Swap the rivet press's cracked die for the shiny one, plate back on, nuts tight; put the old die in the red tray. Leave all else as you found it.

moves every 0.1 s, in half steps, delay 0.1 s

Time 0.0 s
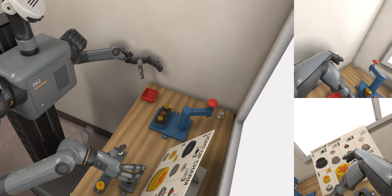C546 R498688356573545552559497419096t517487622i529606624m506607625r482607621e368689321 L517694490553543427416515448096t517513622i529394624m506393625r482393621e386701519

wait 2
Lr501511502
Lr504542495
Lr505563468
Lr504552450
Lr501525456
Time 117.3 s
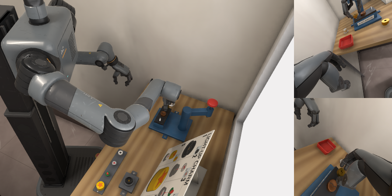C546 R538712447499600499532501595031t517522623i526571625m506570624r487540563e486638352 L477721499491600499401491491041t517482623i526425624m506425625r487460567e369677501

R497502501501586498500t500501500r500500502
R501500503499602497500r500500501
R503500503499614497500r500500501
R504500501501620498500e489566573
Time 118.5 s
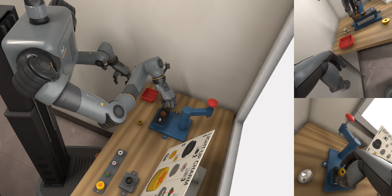C546 R538713448500600500561500421030t517523623i526571625m506570624r487540567e476667390 L477721500491600499401491491041t517482623i526425624m506425625r487460567e369677501

R499500497500500500500
hold
Rt500503500i500496500m500497500
R500502500t500505500i499495500m500495500
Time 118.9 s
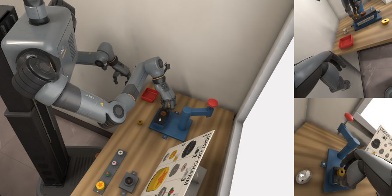C546 R538713448500600500560500420030t517523623i526571625m506570624r487540567e476667390 L477721499491600499401491491041t517482623i526425624m506425625r487460567e369677501

R500504500i499494500
R500504500t500504500i499494500m500495500
R500504500t500504500i500497500m500495500
Rt500499500i500500499m500495500
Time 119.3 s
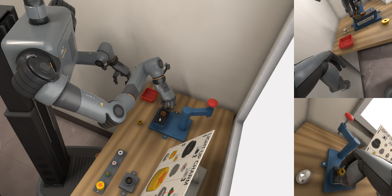C546 R538713448500600500560500420021t517527624i525565625m506565624r487540567e476667390 L477721499491600499401491491041t517482623i526425624m506425625r487460567e369677501

R500502500500490500500t500506498i500495498m500498499r500500499e505496487
R500502500500452500500t501517495i499490497m500494497r500500497e508494446
R500500500500414500500t503526491i499486496m500490495
R498500499500392500500t502518495i499490498m500492497r500500497e508482386
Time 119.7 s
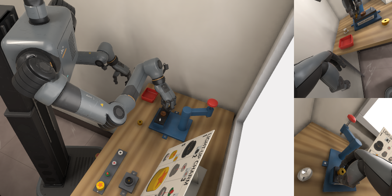C546 R538714448500600499571500430018t517529623i525564624m506564624r487540566e477666385 L477721499491600499401491491041t517482623i526425624m506425625r487460567e369677501

R498500499502382501500t503520493i499489497m500491496r500500497
R498500499501378503500t503522492i499488496m500490496r500500497e503456389
R498500499499378502500t503525491i499486495m500489495r500500497
R498500499500380500500r500500497e511432426
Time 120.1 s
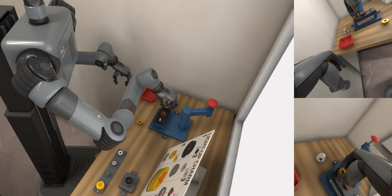C546 R538714448500600500600500507017t517530623i525563625m506564624r487540562e478660362 L477721499491600499401491491041t517482623i526425624m506425625r487460567e369677501

R498500499502384501500
R498500499502400501500r500501498
R498500499501416503500
R499500497499424502500
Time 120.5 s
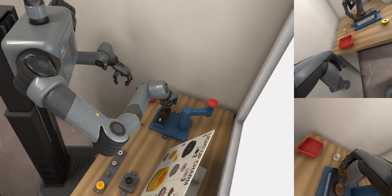C546 R538714448500600499562500578016t517530623i525563625m506564624r487540559e482645351 L477721499491600499401491491041t517482623i526425624m506425625r487460567e369677501

R501500498500428500500m500488495r500501499
R503500499500430500500
R502500501500428500500
R502500501499418502500e509540558
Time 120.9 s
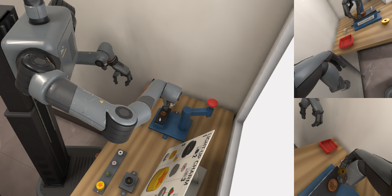C546 R538714447501600499513501599016t516530623i525563625m506564624r487542557e488635355 L477721499491600499401491491041t517482623i526425624m506425625r487460567e369677501

R502500501499402502500
R500498500500410500500
R499492502500450500500
R499490502
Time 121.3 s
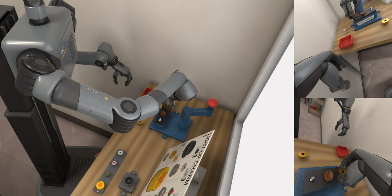C546 R538714447500600500451500587016t516530623i525563625m506564624r487542557e491641370 L477721499491600499401491491041t517482623i526425624m506425625r487460567e369677501

hold
R500496500
Rt503519494i499490497m500491497r500501499
Rt503517495m500492497
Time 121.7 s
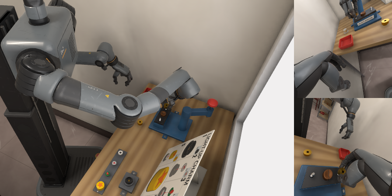C546 R538712447500600500446500584016t516530623i525563625m506564624r487542557e491641372 L477721499491600499401491491041t517482623i526425624m506425625r487460567e369677501

R500496500
R498486499i499490497
R496480499500506500500
R490478499500518500500
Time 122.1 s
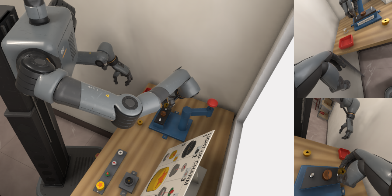C546 R538711448500600500446500584017t517529623i525563625m506564624r486543556e491640372 L477721499491600499401491491041t517482623i526425624m506425625r487460567e369677501

R479484499500540500500t503519494
R465498498498568499500t503521493i499488497m500490496e478484412
R455508495500582500500t504525491i499486496m500488495
R453508496502580501500i499486495
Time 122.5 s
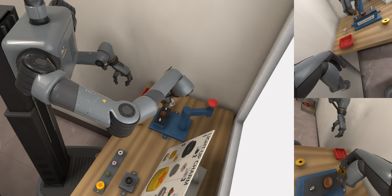C546 R534708448500600498473502596017t517530623i525563625m506564624r486543556e489638359 L477721499491600499401491491041t517482623i526425624m506425625r487460567e369677501

R455508501502576501500e462522440
R456508504502574501500m500489495e453554452
R459510503502576501500e450572468
R460508501500580500500
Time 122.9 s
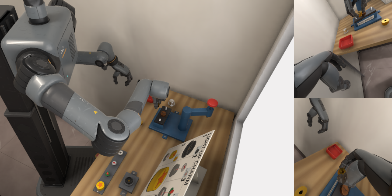C546 R524710447500600499529501596016t517530623i525563625m506563624r486543556e481641346 L477721499491600499401491491041t517482623i526425624m506425625r487460567e369677501

R458510500501588498500
R460516501501588498500
R466532499501572498500
R477548500500550500500
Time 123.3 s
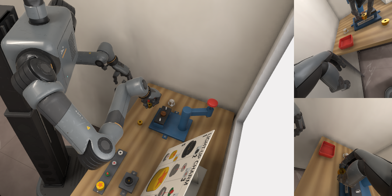C546 R515713447499600500579500561016t517530623i525563625m506563624r486543556e470659345 L477721499491600499401491491041t517482623i526425624m506425625r487460567e369677501

R487564500498526499500
R496566499498508499500e487522512
R499548497
R501526498
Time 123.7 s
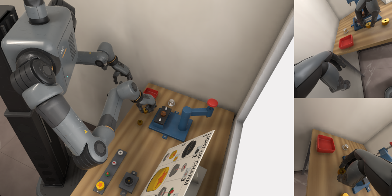C546 R512724447500600500591500541016t517530623i525563625m506563624r486543556e464669350 L477721499491600499401491491041t517482623i526425624m506425625r487460567e369677501

R500512500
R500506500
hold
R500502500
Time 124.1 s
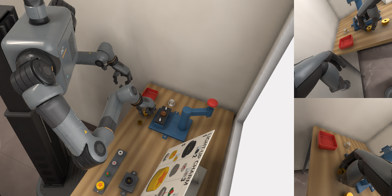C546 R512728447500600500591500541016t517530623i525563625m506563624r486543556e463670350 L477721499491600499401491491041t517482623i526425624m506425625r487460567e369677501

hold
hold
R500500500t502517495i499491497m500493497
Rt500504499i500498499m500498499
R500498500t500499500i500501500m500501500
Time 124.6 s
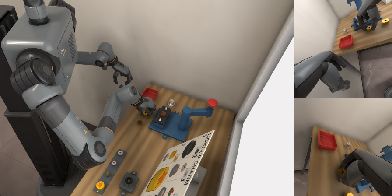C546 R512728447500600500591500541017t517529623i525563625m506563624r486543556e463670350 L477721499491600499401491491041t517482623i526425624m506425625r487460567e369677501

Rt500499500i500501500m500501500
R500496500t500498500i500502500m500502500
R500490500t500498500i500502500m500502500
R500464500t500494500i501508500m500507500r500499502
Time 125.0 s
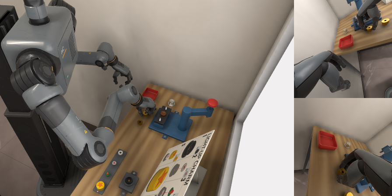C546 R512728447500600500591500541021t517527624i525565625m506565624r486543556e463670350 L477721499491600499401491491041t517482623i526425624m506425625r487460567e369677501

R502436501t500489500i501512500m500512500r500499505
R507428498t500485500i501516500m500516500r500499505
R515436495500506500500t500483500i502517500m500517500r500499505e521476495
R529452489500530500500r500499505
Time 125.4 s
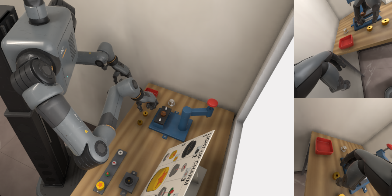C546 R512717447500600500591500541043t517517624i526577625m506577624r487542560e466667349 L477721499491600499401491491041t517482623i526425624m506425625r487460567e369677501

R545466482500558500500r500499505
R559482478499576502500
R566492474499580502500
R561496477498572499500e515512560
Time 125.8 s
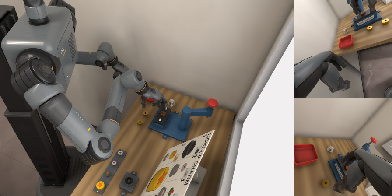C546 R521709443499600501600500506066t517505624i527589625m506588624r487541566e468668355 L477721499491600499401491491041t517482623i526425624m506425625r487460567e369677501

R552498480499560497500e516504552
R537500485499542497500
R520500490498526499500
R508500494
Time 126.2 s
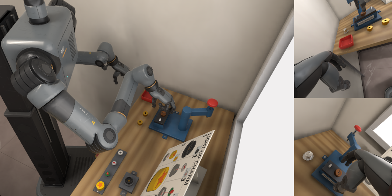C546 R532708439500600500593500463067t517505624i527589625m506589624r487541567e471670366 L477721499491600499401491491041t517482623i526425624m506425625r487460567e369677501

R503500499500504500500
hold
hold
hold
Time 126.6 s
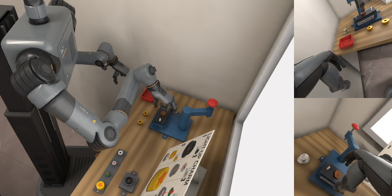C546 R533708438500600500590500457067t517505624i527589625m506589624r487541567e471670368 L477721499491600499401491491041t517482623i526425624m506425625r487460567e369677501

hold
R500510500
R503524499500498500500
R503536499
R501542498
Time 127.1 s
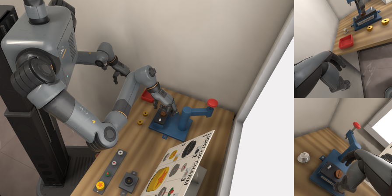C546 R534712438500600500591500458067t517505624i527589625m506589624r487541567e471671367 L477721499491600499401491491041t517482623i526425624m506425625r487460567e369677501

R500536500
R500526500
R500516500
R500510500
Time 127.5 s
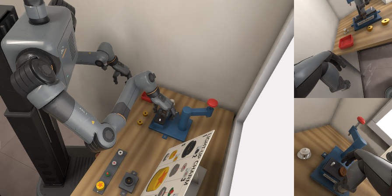C546 R534719438500600500591500458067t517505624i527589625m506589624r487541567e469672368 L477721499491600499401491491041t517482623i526425624m506425625r487460567e369677501

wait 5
R498500499
hold
hold
hold
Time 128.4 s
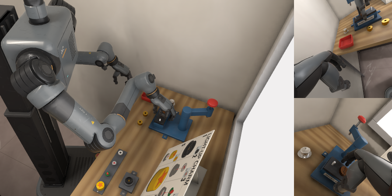C546 R533720438500600500591500458067t517505624i527589625m506589624r487541567e469673368 L477721499491600499401491491041t517482623i526425624m506425625r487460567e369677501

Rt500506500i500495500m500495500
hold
Rt500506500i500495500m500495500
Rt500505500i500495500m500495500
Rt500504500i500495500m500495500
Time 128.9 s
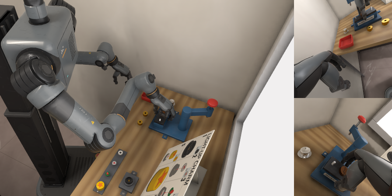C546 R533720438500600500591500458056t517511624i527584625m506583624r487541567e469673368 L477721499491600499401491491041t517482623i526425624m506425625r487460567e369677501

Rt500504500i500495500m500495500
Rt500504500i500495500m500495500
Rt500504500i500501500m500501500
Rt499500500i500499500m500499500
Rt501519497i499490499m500491498r500500499
Rt503538489i498480496m500481494r500500497
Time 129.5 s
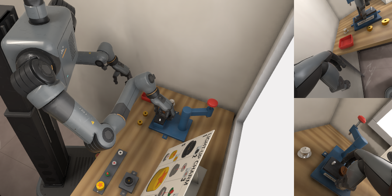C546 R533720438500600500591500458048t517515624i527579625m506579625r487541567e469673368 L477721499491600499401491491041t517482623i526425624m506425625r487460567e369677501

Rt506550480i498473493m500475491
R501496498r500500497
R501488498t507550478i498472492m500473490r500500497
R500482500
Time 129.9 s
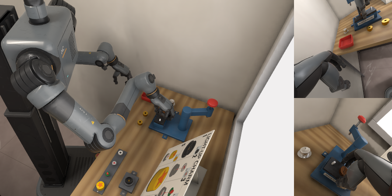C546 R534719438500600500591500458043t516518623i526577625m506578624r487541563e469673368 L477721499491600499401491491041t517482623i526425624m506425625r487460567e369677501

R500476500r500500497e508492494
R500472500
R500468500r500500497
R500470500
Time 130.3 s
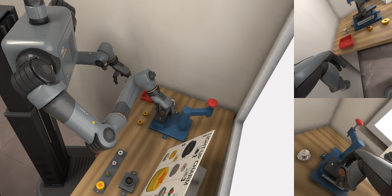C546 R534715438500600500591500458043t516518623i526577625m506578624r487541560e470672367 L477721499491600499401491491041t517482623i526425624m506425625r487460567e369677501

R500474500
R498480499r500501498
hold
hold
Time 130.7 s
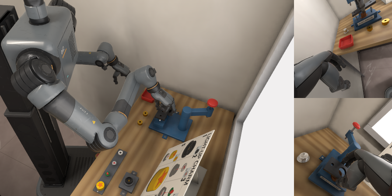C546 R533710438500600500591500458043t516518624i526577625m506578624r487541557e471671367 L477721499491600499401491491041t517482623i526425624m506425625r487460567e369677501

Rt508549478m500473491r500502499
hold
R495498490
R487498472
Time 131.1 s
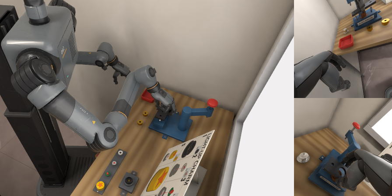C546 R533710438500600500591500458043t516518624i526577625m506578625r486543556e471671367 L477721499491600499401491491041t517482623i526425624m506425625r487460567e369677501

R477498450
R466496427e466498429
R460498414e458494415
R460498410e449492414
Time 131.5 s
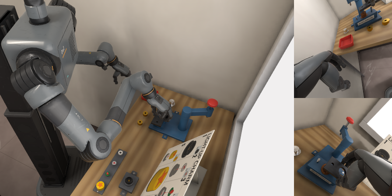C546 R528710426500600500591500458042t517518624i526577625m506577625r486543556e466671357 L477721499491600499401491491041t517482623i526425624m506425625r487460567e369677501

R463506419501500498500e446490424
R469516436503500497500e450490438
R480532461507500498500e456494457
R493550483512500496500e464502477
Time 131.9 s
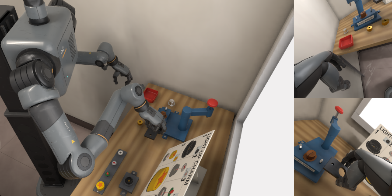C546 R521713410502600502591499458042t517518624i526577625m506577625r486543556e454669341 L477721499491600499401491492041t517482623i526425624m506425625r487460567e369677501

R501558498513500494500e470508489
R501558503512500496500e476512496
R501544504510500497500e484510498
R499530504e493506502
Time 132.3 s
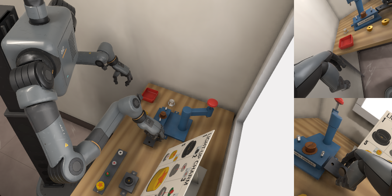C546 R521725409505599511591500459042t517518624i526577625m506577625r486543556e448671337 L477721499491600499401491491041t517482623i526425624m506425625r487460567e369677501

R499518502501500498500
R502510501
R501504503
hold
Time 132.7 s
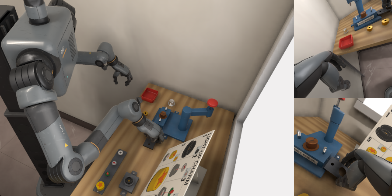C546 R521729410506599512591500459042t517518624i526577625m506577625r486543556e447672338 L477721499491600499401491491041t517482623i526425624m506425625r487460567e369677501

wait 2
R498500499t503527493i499485497m500486496
Rt500501500i500499500m500499500
Rt500499500i500501500m500501500
Rt500499500i500502500m500502500
Rt500499500i500502500m500502500
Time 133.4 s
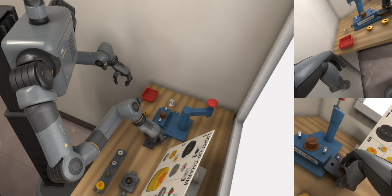C546 R521729410506599512591500459046t516515624i526579625m506579625r486543556e447672338 L477721499491600499401491491041t517482623i526425624m506425625r487460567e369677501

Rt500499500i500503500m500502500
Rt501491499i501508500m500508500r500498504
Rt501490500i501510500m500510500r500499505
Rt500493500i501506500m500507500r500499505
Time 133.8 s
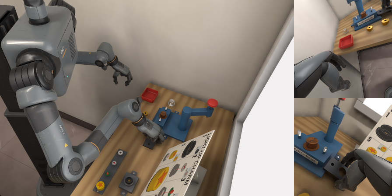C546 R521729410506599512591500459053t516513624i527583625m506582625r486543557e447672338 L477721499491600499401491491041t517482623i526425624m506425625r487460567e369677501

Rt500498500i500501500m500501500r500499506
R501494498t500501500i500497500m500497500
R501484498r500499504
R499478497t500501500
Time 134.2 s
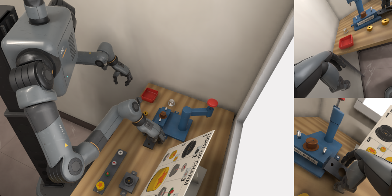C546 R521728410506599512591500459064t517506623i527587625m506587625r487541565e447672338 L477721499491600499401491491041t517482623i526425624m506425625r487460567e369677501

R498478499r500499502
R498484499
R498488499
hold
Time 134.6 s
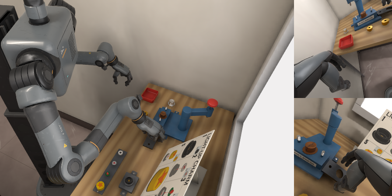C546 R520724410506599512591500459062t517507623i527586625m506586625r487540567e447671337 L477721499491600499401491491041t517482623i526425624m506425625r487460567e369677501

R501498498
hold
hold
hold
R500478500t500506500i499495500m500494500
